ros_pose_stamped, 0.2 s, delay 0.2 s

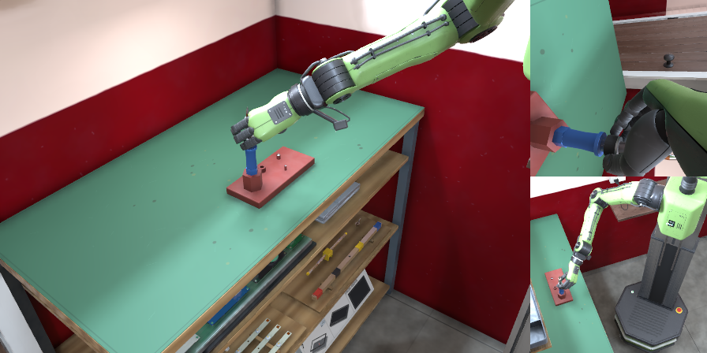R 432 -446 148, 45 -61 -65, 80 60 0, 23, tips 15 25 125, 21 64 126, 4 61 126, -13 63 121. Base. Camera 469 439 680, -6 -81 -58, -99 11 -5
pose: {position: {x: 0.4323, y: -0.4461, z: 0.1483}, orientation: {x: 0.408, y: 0.812, z: -0.189, w: 0.371}}
gripper: {position: 0.0227}
thumb: {thumb_x: 0.0151, thumb_y: 0.0246, thumb_z: 0.1245}
index: {index_x: 0.0209, index_y: 0.0637, index_z: 0.1258}
middle: {middle_x: 0.0041, middle_y: 0.0608, middle_z: 0.1263}
ring: {ring_x: -0.0125, ring_y: 0.0631, ring_z: 0.1213}
base: {forward: 0.0000, left: 0.0000, turn_left: 0.000}

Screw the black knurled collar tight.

pose: {position: {x: 0.4329, y: -0.4469, z: 0.1479}, orientation: {x: 0.546, y: 0.759, z: -0.207, w: 0.287}}
gripper: {position: 0.0049}
thumb: {thumb_x: 0.0160, thumb_y: 0.0410, thumb_z: 0.1204}
index: {index_x: 0.0209, index_y: 0.0547, index_z: 0.1228}
middle: {middle_x: 0.0041, middle_y: 0.0588, middle_z: 0.1241}
ring: {ring_x: -0.0126, ring_y: 0.0563, ring_z: 0.1213}
base: {forward: 0.0001, left: 0.0000, turn_left: 0.000}
